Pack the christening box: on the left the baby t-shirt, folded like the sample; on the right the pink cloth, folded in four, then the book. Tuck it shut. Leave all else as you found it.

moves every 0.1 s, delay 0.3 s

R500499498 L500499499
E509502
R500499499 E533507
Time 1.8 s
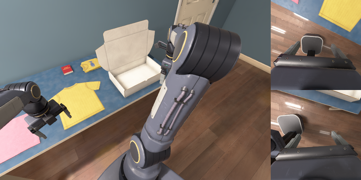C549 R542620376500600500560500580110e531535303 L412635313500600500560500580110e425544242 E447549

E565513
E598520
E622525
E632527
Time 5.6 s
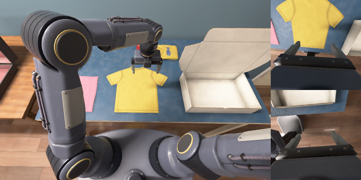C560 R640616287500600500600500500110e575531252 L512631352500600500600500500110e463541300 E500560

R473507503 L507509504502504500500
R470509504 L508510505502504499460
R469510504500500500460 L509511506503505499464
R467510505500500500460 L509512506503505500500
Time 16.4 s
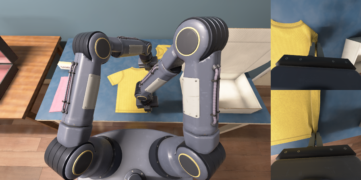C560 R520679319524597500597476498003e535550312 L524669382529595508595472488005e464570328 E500560

R494499499500500493500 L477502500495492494500
R495500499500500493500 L478504499495492494500
R495500499500500494500 L480505499494492495500
R496500499500500494500 L483506499494493495500
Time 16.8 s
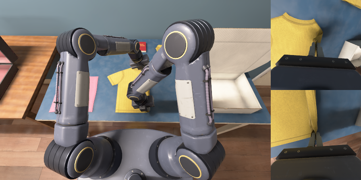C560 R518679319534594499594466499003e528552312 L513669382537593503593463503005e453569329 E500560

R496500500500500494500 L484507499495493494500
R496501499500500494500 L485508499495493495500
R497502499500500494500 L488508499495493495500
R498502499500500495500 L491508499496493495500
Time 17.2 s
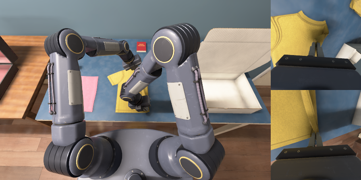C560 R515679319543590499590457499003e522555312 L505671382544590500588456517005e443571330 E500560

R498501499500500495500 L491509499496494496500
R499501499500500495500 L493508499496495496500
R499502500500500496500 L495507500497495496500
R500502500500500497500 L496507499497495497500
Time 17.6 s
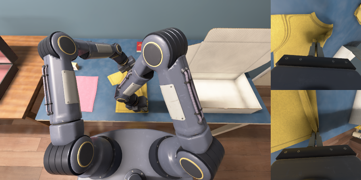C560 R514680319551586499586449499003e517558313 L499675382552586499582451530005e435575331 E500560

R500501499500500497500 L497506499497496498500
L499503499
L500500499500499499500
hold
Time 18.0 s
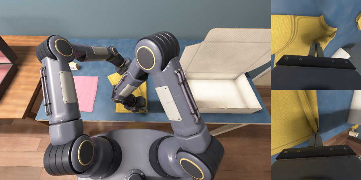C560 R513680319556583499583444499003e513561313 L496679382556583499576449539005e431579332 E500560

hold
hold
hold
L502500500
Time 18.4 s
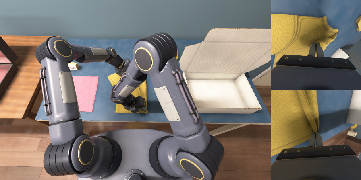C560 R513681319557582499582443499003e512562313 L496680382558582499575448541005e430580332 E500560

R502500499
hold
L501499499
hold
hold
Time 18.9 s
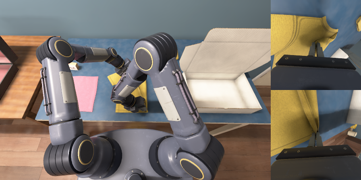C560 R513681319557582499582443499003e512562313 L496680382558582499575448541005e430581332 E500560

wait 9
R501498499 L502496499
R502498499 L505492499
R502498499 L507490499
R503497499 L508490499500500501495
R503497499 L509490498
R503498499 L511490498
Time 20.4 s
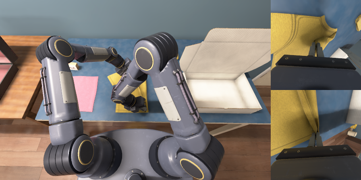C560 R514680319557582499582443499003e512561313 L497678382558582499575448541005e431580332 E500560

R503498500501500499500 L512491499
R504498500 L513492499
R505499499 L516493498
R505499499 L518494498
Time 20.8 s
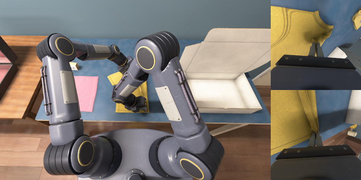C560 R514679319557582499582443499003e513560312 L501674382557582499575449541004e434577331 E500560

R504499499 L515495499
R503499499 L510497499
L504501499
R500500499 L500504499
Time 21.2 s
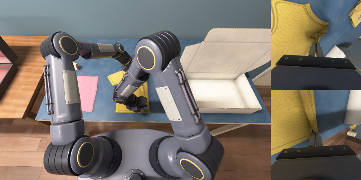C560 R516679319558582499582442499003e513560312 L507671381557582499575449541004e438575331 E500560

R499501499 L496507499
R499502499 L494510498
R498502499e501504504 L491512498
R498502499 L489512499
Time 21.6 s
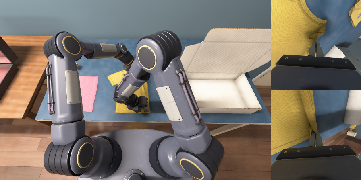C560 R517679319558582499582442499003e514560312 L510672382557582499575449541004e440576332 E500560

R498502500 L489511500
R498502500 L490510499
R499501499 L493506499
hold
